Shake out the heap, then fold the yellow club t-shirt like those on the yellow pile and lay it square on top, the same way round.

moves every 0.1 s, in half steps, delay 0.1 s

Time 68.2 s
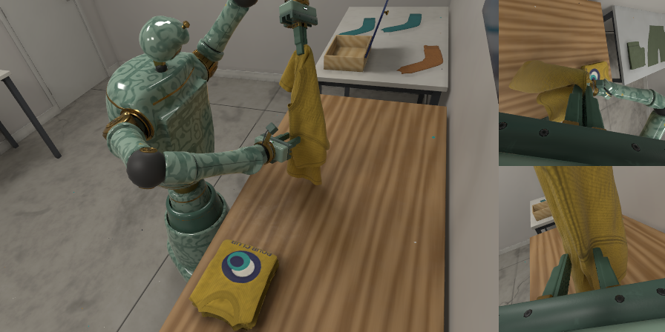C542 R515669463565525572574500433023e426623388 L524606471499579438431455444002e488584563

R506500494500500500492
R508498493
R506498494500500500493
R506500499498500501493
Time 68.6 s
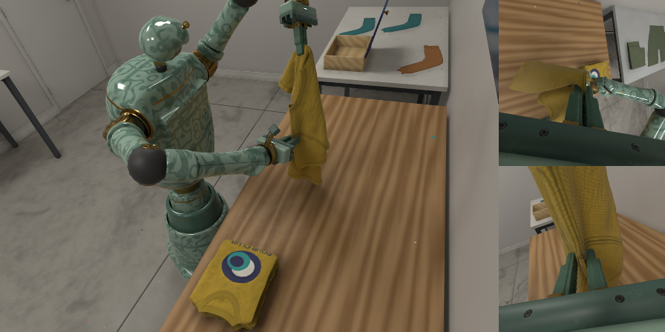C542 R517669462565525572574500433006e426621389 L524606470499579438431455444002e488584563

R504500503500500500495
R502498503
hold
hold
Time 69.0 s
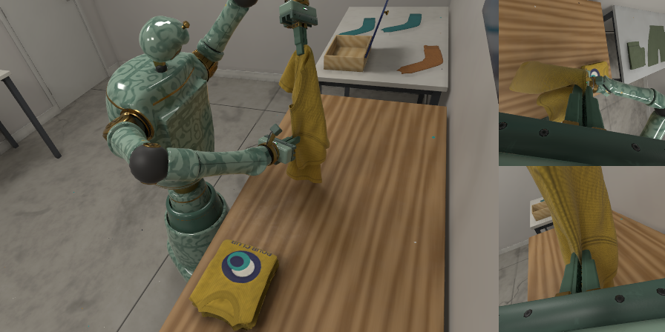C542 R518669462565525572574500433003e427621390 L524606470499579438431455444002e488584563

hold
hold
hold
hold
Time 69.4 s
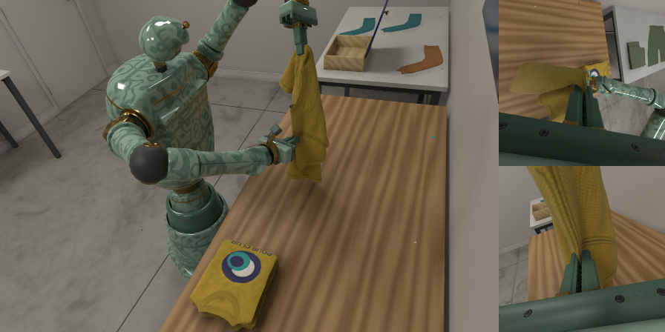C542 R518669462565525572574500433003e427621390 L524606470499579438431455444002e488584563

hold
R498498501
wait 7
R498498501498502501500
R498498497497504504500 L499498503501502497500
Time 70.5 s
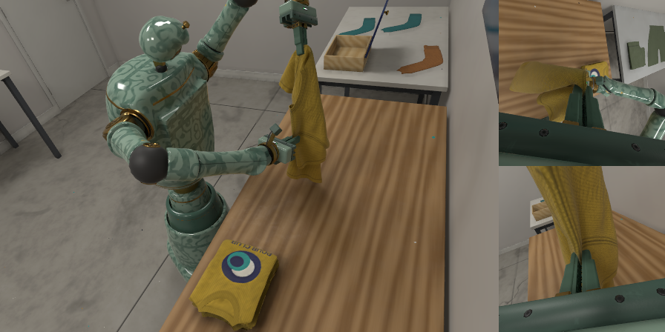C542 R518669462565525572574500433003e427621390 L524606470499579438431455444002e488584563

R496496493496508505500 L498498505501504497500
R494494490493514508500 L498496508502508495500
R493492488491518512500 L497496511503510494500
R490488483487518514500 L499498514503512494500
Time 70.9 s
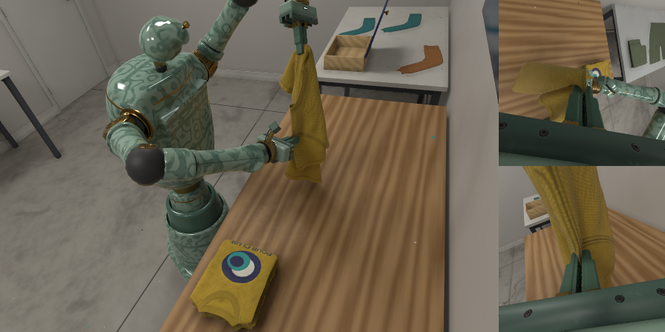C542 R517669461568530567570501429003e425621388 L524605471498579439428457446002e488584563

R487484480488518516500 L500498516505512493500
R487480477488522516500 L499500519504514491500
R486480476485520515500 L496500518504514491500
R484476475485512518500 L497500520503516489500
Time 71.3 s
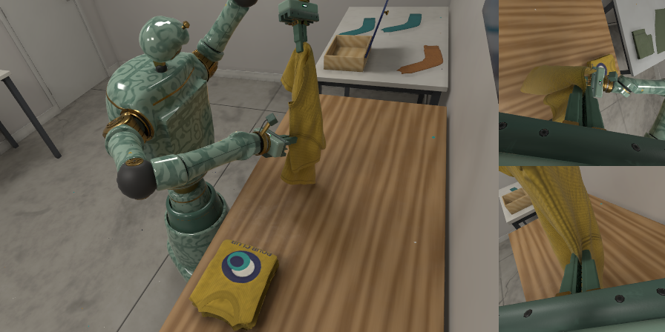C542 R514665456573545552558501418003e418625383 L524605475497581442420463453002e488584565

R481474474486502519500 L498500522505518488500
R479470475486496519500 L497502523507520487500
R477468476486492519500 L497502520507520487500
R485476485491492512500 L498500513504512491500
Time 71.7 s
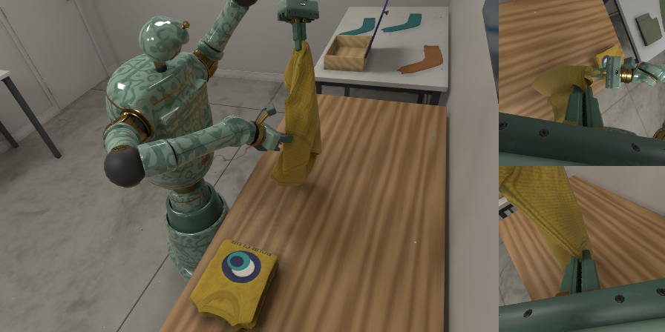C542 R511660451567558546557500418003e415616385 L524606479497583444412471462002e488584567

hold
hold
hold
hold
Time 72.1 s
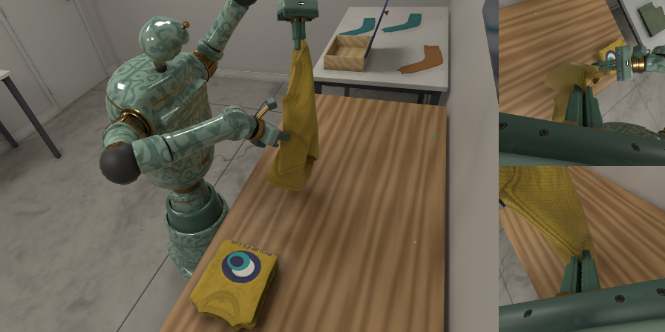C542 R509658449562564546560499420003e414615385 L524606480497584446409475466002e488584567

hold
hold
R498500501
hold
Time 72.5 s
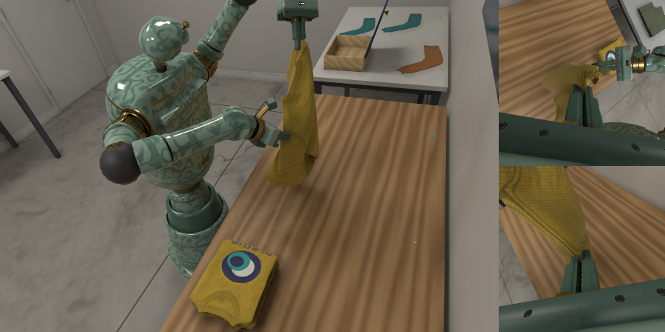C542 R509658449562564546560499420003e414615385 L524606480497584446409475466002e487584567

hold
hold
hold
hold
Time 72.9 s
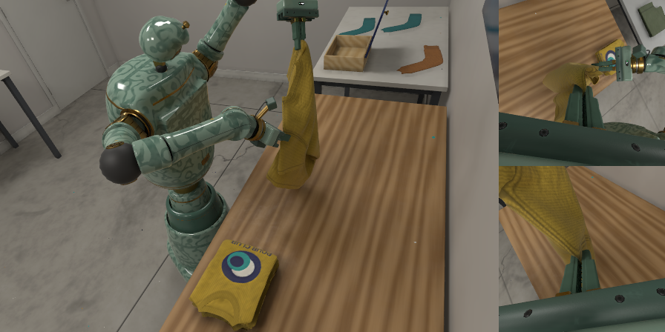C542 R509658449562564546560499420003e414615385 L524606480497584446409475466002e487584567

hold
hold
hold
hold
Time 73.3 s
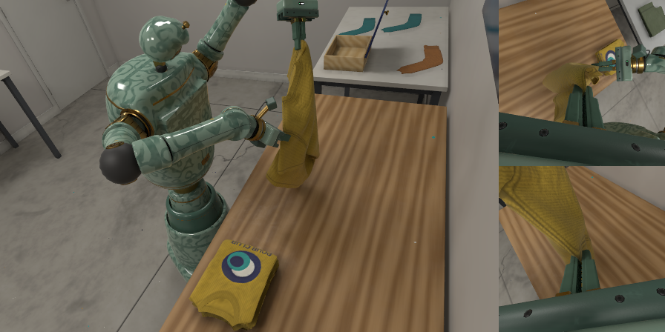C542 R509658449562564546560499420003e414615385 L524606480497584446409475466002e487584567

hold
hold
hold
hold
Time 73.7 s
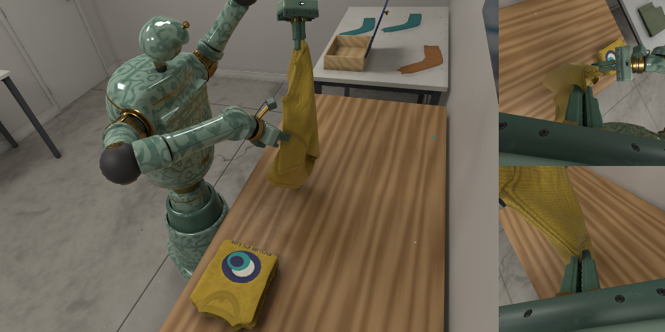C542 R509658449562564546560499420003e414615385 L524606480497584446409475466002e487584567

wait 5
R497500504500498500500 L497502502503504498500
R495504507502496499500 L493504504508508498500
R494508510503492498500 L490506506512510498500e504502486
R492512514505488497500 L486508508516512496500e501500481
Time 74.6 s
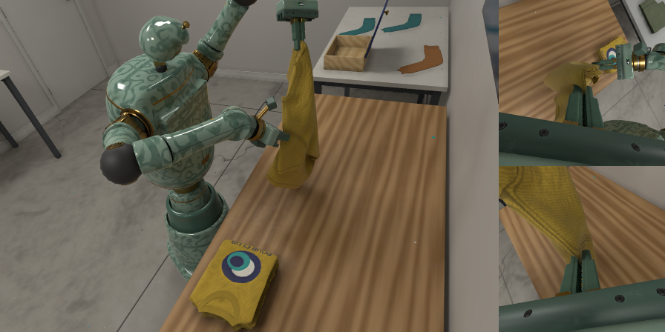C542 R508658450561563548562500421003e414616384 L523607481496586449408477468002e488584565

R491514517505486497500 L484508509519514494500e494494476
R489516517505484497500 L483510510522516495500e494496473
R489514517506484494500 L483508510522516495500e499498473
R489514517506486494500 L483510510522516495500e497498474
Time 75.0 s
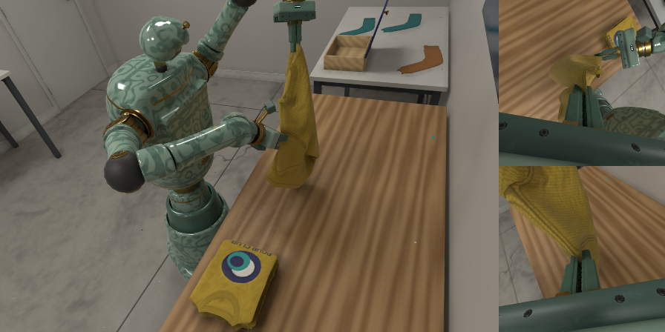C542 R507661453558560555569501427003e415621383 L520608483495592461405484474002e487583562

R490516519505486497500 L484510511522516495500
R488516520505484497500 L483510510522516495500
R487514518507484496500 L484508509520516496500e495498475
R489514517507484496500 L485508511520516496500
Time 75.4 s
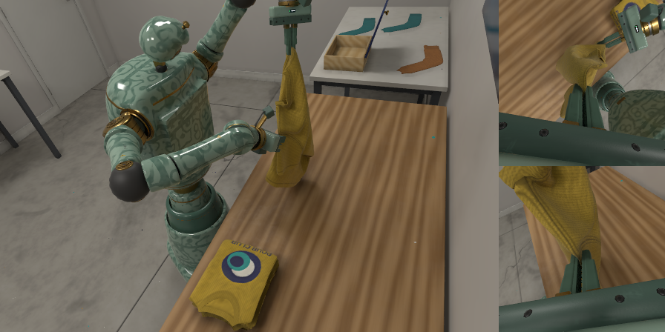C542 R504665458552555565577502437003e416629381 L517611485495598479401491485002e485582555

R491514517505484497500 L485510511522516495500
R490514519504486495500 L485508511521516493500e489496476
R487516518504486495500 L484508509522516495500e493500479
R487516518507484496500 L485508511522516495500
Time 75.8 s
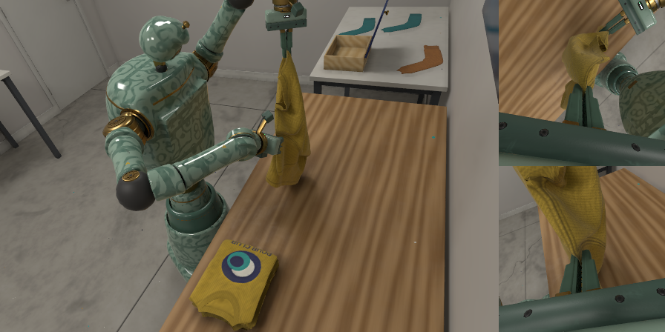C542 R503668460547552571583502444003e417634381 L514612487497600492400496495002e484581552

R487514518507484496500 L485508511522516495500
R487514518507484496500 L485508511520516496500
R487514518504484495500 L485506511520516496500
R489516517504484495500 L485506511522516495500
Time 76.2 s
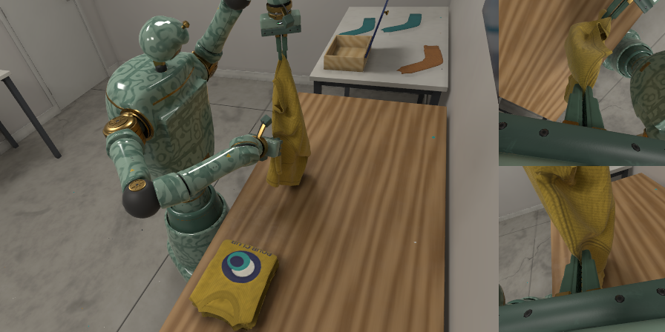C542 R500671464540547579589501454003e418641381 L511614489500600508400500506002e481580547

R489516517505486497500 L485506511521516493500
R490512515505488497540 L486504508518514495500
R491510512503490498540 L490502508514512497500
R493506508502492499540 L493502504511508499500
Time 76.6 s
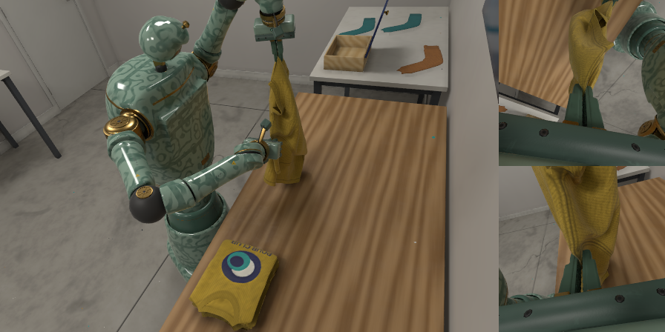C542 R498674468532543585593500464033e420648382 L508616491507597524402502518002e475578543

R497502502500496500517 L497502502
R498496497
R498496497
R497498499
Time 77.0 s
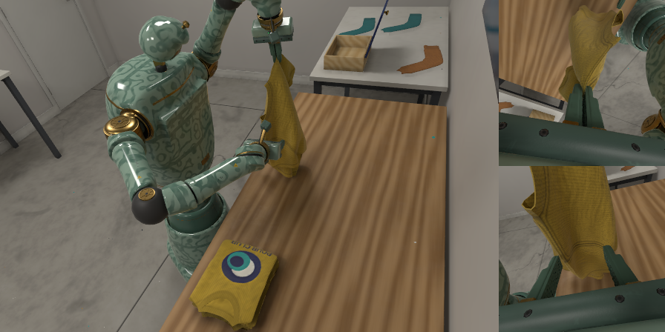C542 R497675468530542585594500467061e420648382 L508616491507596527402502521002e475578542

L498498501
hold
hold
hold
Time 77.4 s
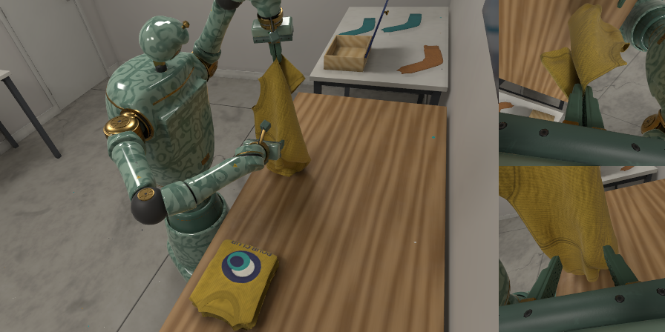C542 R497675468530542585594500467061e420648382 L508616491507596527402502521002e475578542

hold
hold
hold
hold
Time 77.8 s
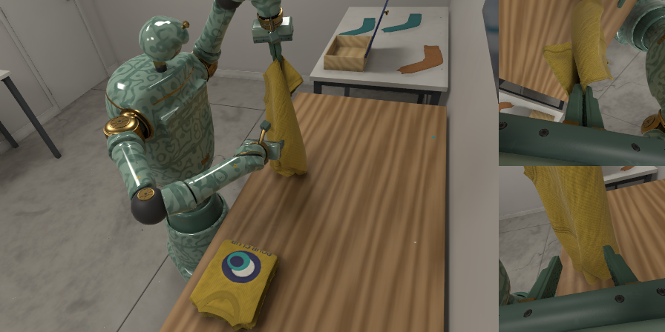C542 R497675468530542585594500467061e420648382 L508616491507596527402502521002e475578542

hold
hold
hold
hold
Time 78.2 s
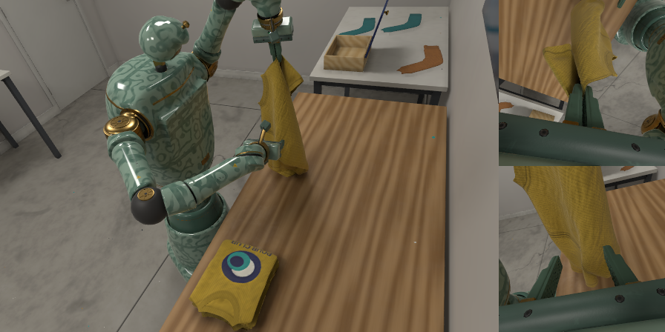C542 R497675468530542585594500467061e420648382 L508616491507596527402502521002e475578542

hold
hold
hold
hold
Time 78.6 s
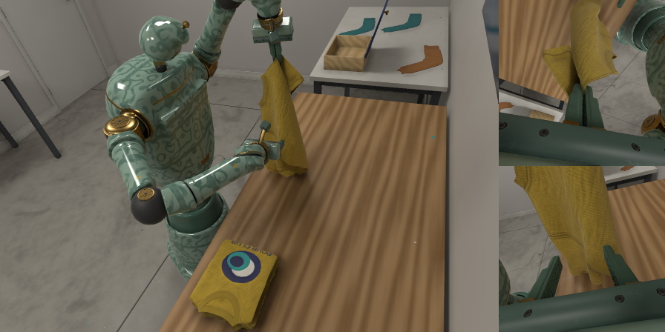C542 R497675468530542585594500467061e420648382 L508616491507596527402502521002e475578542

hold
hold
hold
hold
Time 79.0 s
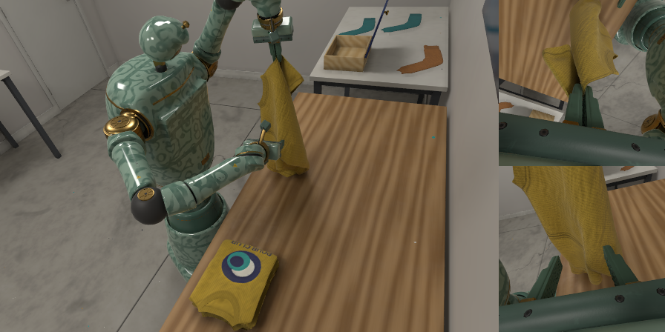C542 R497675468530542585594500467061e420648382 L508616491507596527402502521002e475578542

hold
hold
hold
hold
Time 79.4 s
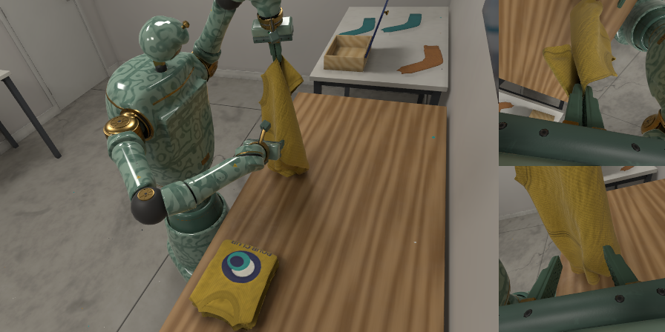C542 R497675468530542585594500467061e420648382 L508616491507596527402502521002e475578542

hold
hold
hold
hold
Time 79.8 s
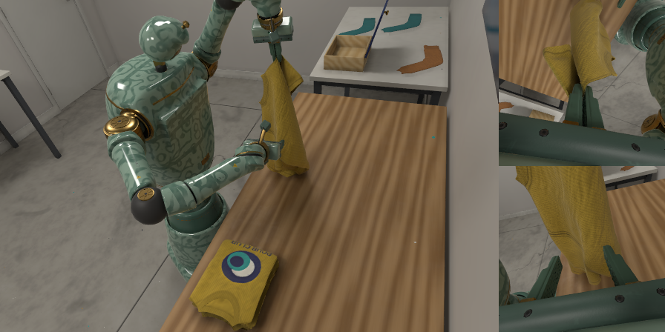C542 R497675468530542585594500467061e420648382 L508616491507596527402502521002e475578542

hold
hold
hold
hold
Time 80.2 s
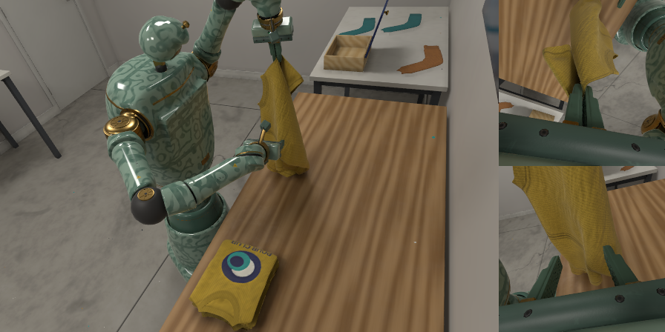C542 R497675468530542585594500467061e420648382 L508616491507596527402502521002e475578542

hold
hold
hold
hold
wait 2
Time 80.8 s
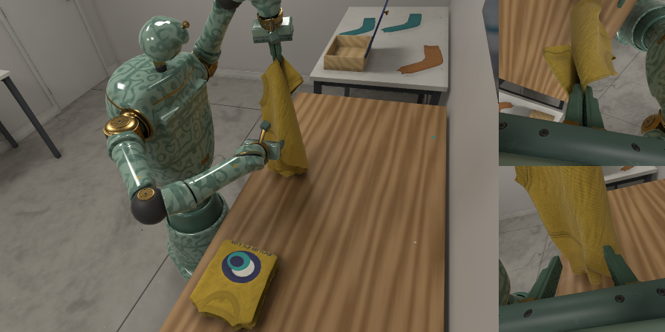C542 R497675468530542585594500467061e420648382 L508616491507596527402502521002e475578542

hold
hold
hold
R496498497500502500500 L500498500499498498500
R494498494498504501500 L502498499499494498500
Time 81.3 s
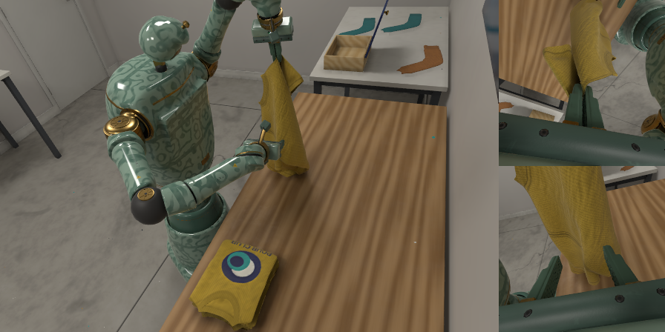C542 R497675468530542585594500467061e420648382 L508616491507596527402502520002e475578542

R491498489494508501500 L505500497497488499500
R489498485490512503500 L507500496495484498500
R489498485491514505500 L509500495495480498500
R489498485491514505500 L509498495495480498500
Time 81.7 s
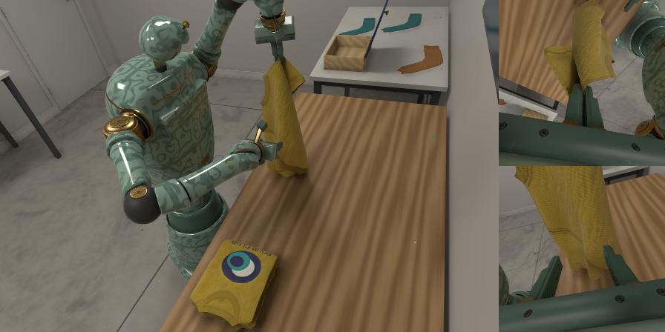C542 R496675465535547581592500460061e417645381 L509616490506597525401504511002e476578541

R489500485491512505500e485464494 L509498495495480498500
R490500487491512505500 L509498495494480497500
R492498490491514505500 L509500495495480496500
R493498492490514503500 L509498495495480498500
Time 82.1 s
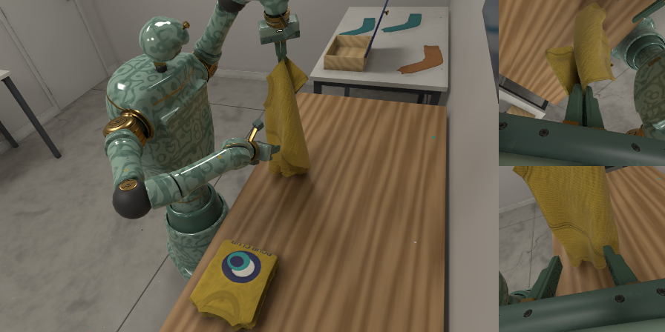C542 R494675462542554573587501450061e413636379 L512616489504598521400506494002e477580540

R494500494490514503500 L509500495495478498500
R498500497493514504500 L509500495495478498500
R499500498497514502500 L507498496494480497500
R500498500500514500500 L507500496494480497500
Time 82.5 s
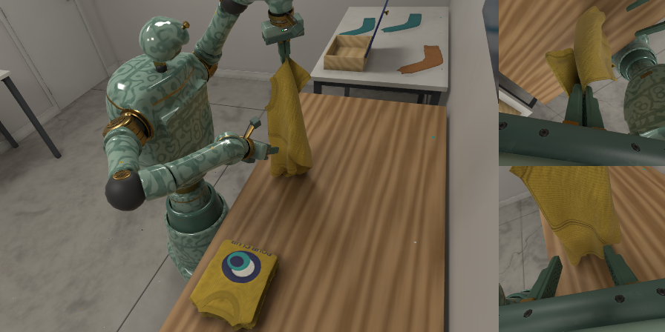C542 R493675461547558566582500442061e412631380 L513617488502598519402506480002e479581540

R500498500501516497500 L509500495495480498500
R501500502501516497500 L510500494495478498500
R501500502502516499500 L509500495495478498500
R501500502502514499500 L509502495494480497500
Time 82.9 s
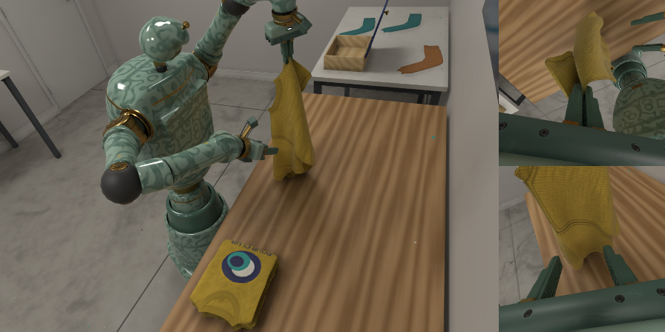C542 R493675461555557561574499433061e412626380 L516617487501599515407507465002e480582539

R500502504502514499500 L509502495494480497500
R500502504502516499500e504506500 L509502495495478498500
R501504506502516499500 L509502495495478498500e515510503
R504502507502514499500 L509502495495480498500e515508506
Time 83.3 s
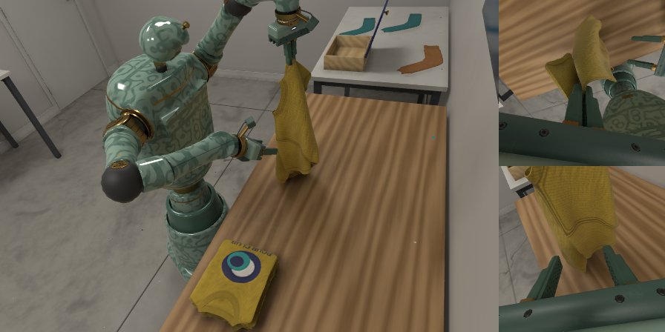C542 R494675462562556555566499425061e412625381 L518618485501599511413506450002e482584540

R505502509502514499500 L510502497495480498500e509506504
R505502509503516496500 L509504495495480498500
R506504510503516496500 L509504495494480497500
R508502510502514499500 L507502496495482498500
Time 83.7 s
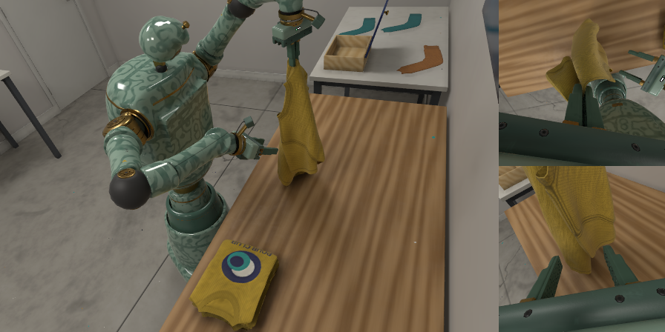C542 R495676463569554548557500418061e414631380 L520619484501600507422505438002e484585540

R506502510502510499500 L505502497496486497500
R502502508501506497500 L503500498497490499500
R500500504499504498500
R498498501500502500500
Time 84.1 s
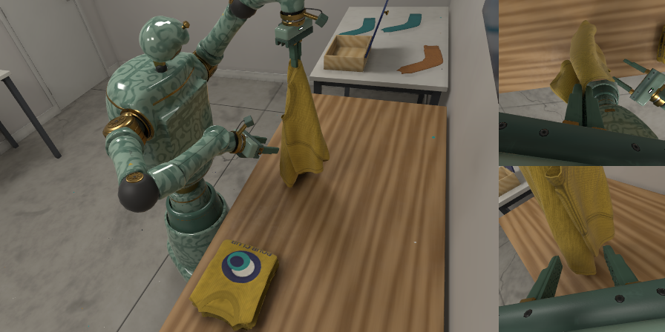C542 R496677465573553543551500414061e418635381 L521619483502600505428504431002e486586541

R500498500
hold
hold
hold
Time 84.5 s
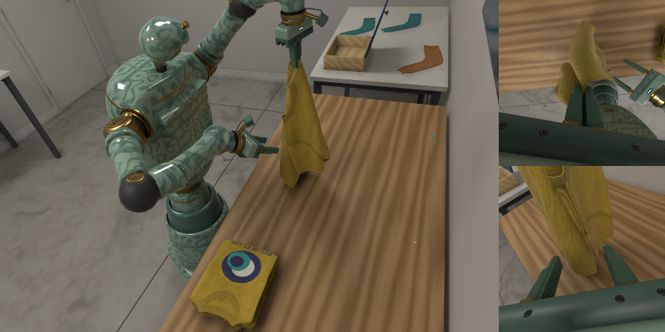C542 R497677465573553543551500414061e418635381 L521619484502600505428504431002e486586541

hold
hold
hold
hold
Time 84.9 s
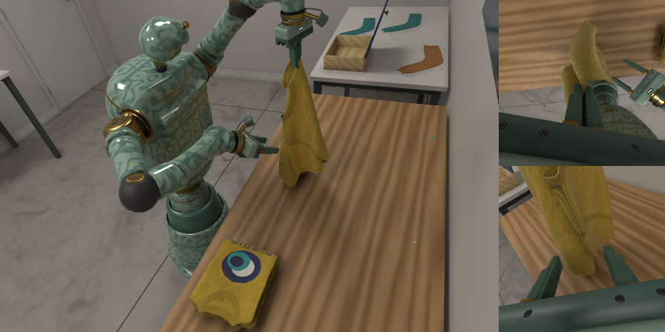C542 R497677465573553543551500414061e418635381 L521619484502600505428504431002e486586541

hold
hold
hold
hold
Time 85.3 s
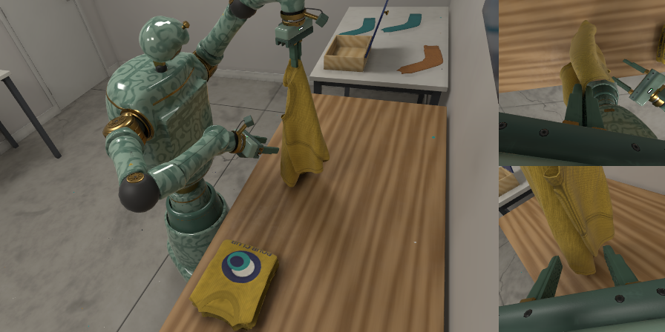C542 R497677465573553543551500414061e418635381 L521619484502600505428504431002e486586541

hold
hold
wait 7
R504502503500500500468
R510504506
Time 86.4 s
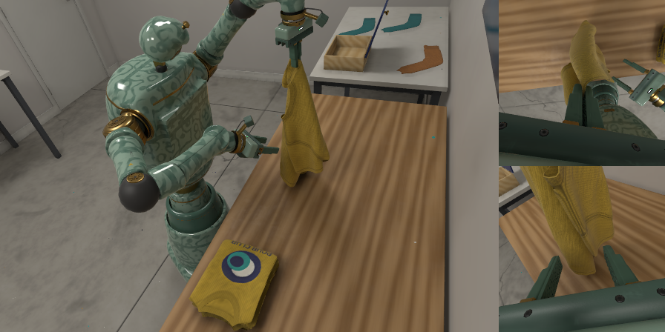C542 R497677465573553543551500414043e418635381 L521619484502600505428504431002e486586541

R517506509e519496510
R522510511
R526512513
R526512513
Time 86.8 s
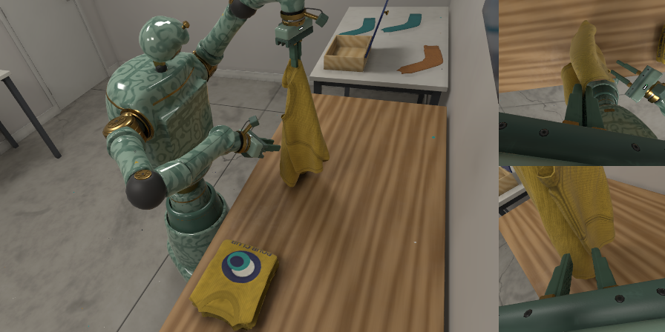C542 R502679467573553544551500414029e423636384 L521619484502600505428504431002e486586541

R527512515
R527514515
R527516515
R524516514
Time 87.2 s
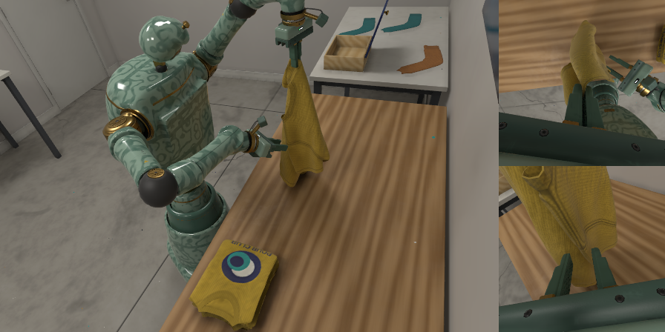C542 R507682470573553544551500414029e428638386 L521619484502600505428504431002e486586541

R521514513
R518514513
R516512512 L498500501
R511508508
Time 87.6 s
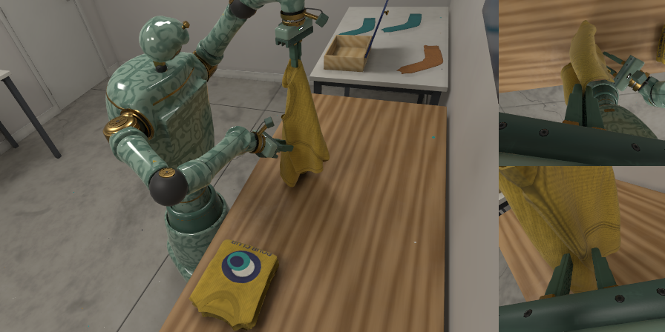C542 R512685473573553544551500414029e433642390 L521619484502600505428504431002e486586541

R505504504
hold
hold
hold
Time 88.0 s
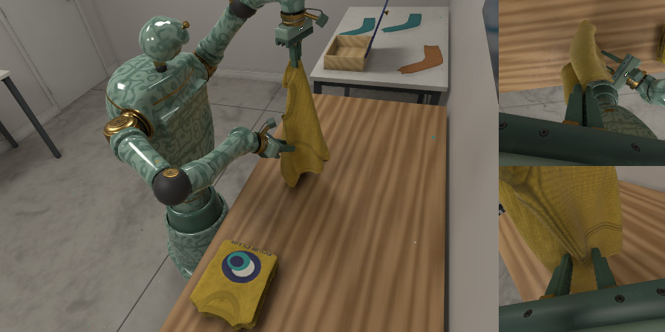C542 R513686473573553544551500414029e434642390 L521619484502600505428504431002e486586541

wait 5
R498498501498500501491
hold
R500498500
hold
R500498500500500500493
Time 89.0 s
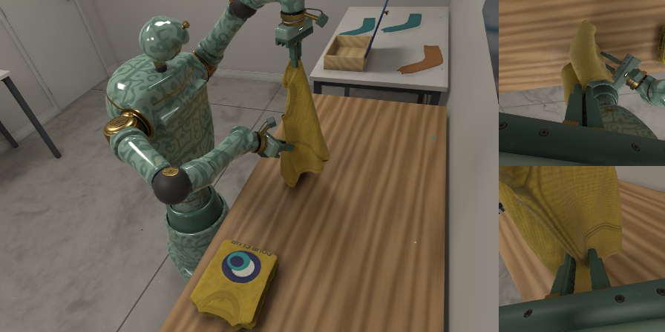C542 R513686473573553543551500414020e434641391 L521619484502600505428504431002e486586541

hold
hold
hold
R499498498499500498494
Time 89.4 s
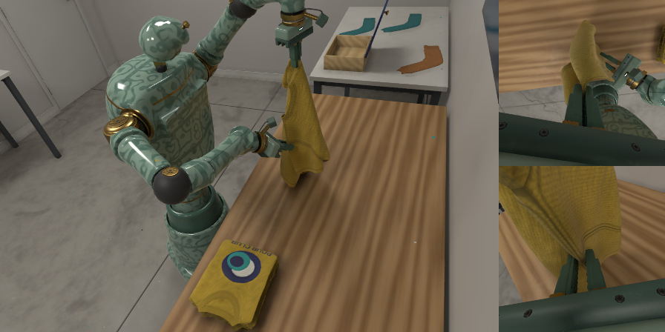C542 R513686473573553543551500414013e434641391 L521619484502600505428504431002e486586541

R499498498499500498494
R500498500500500500495
R500498500
hold
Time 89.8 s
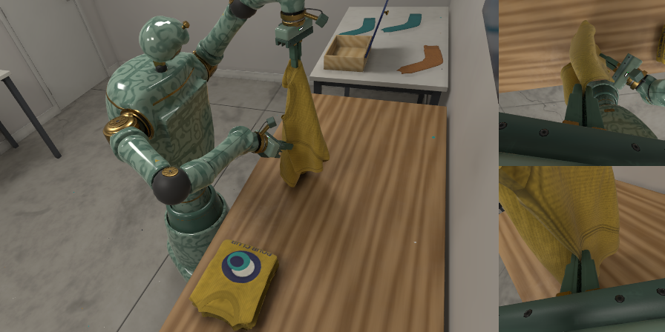C542 R513686473573553543551499414002e434641390 L521619484502600505428504431002e486586541

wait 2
R498498501
hold
R497496499 L499498503
R495490491497498502500e493476495 L500494504499504498500
R489482481493496504500e487454493 L500492509498510497500
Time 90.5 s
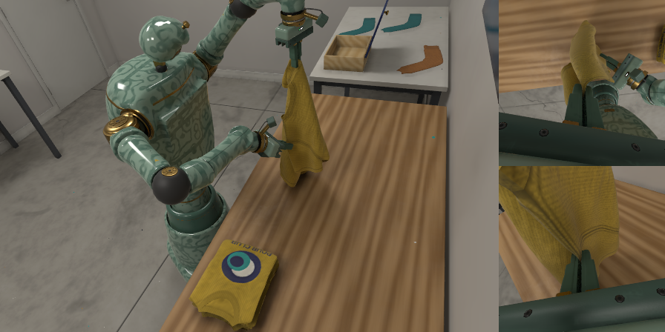C542 R513685473573553543551500414002e434641390 L521619484502600505428504431002e486586541

R483472470490492506500 L501488513498518497500
R480464463484490509500 L501486518496522497500
R479456459483490510500 L502486520495526496500
R478452460481490511500 L500488521496526493500
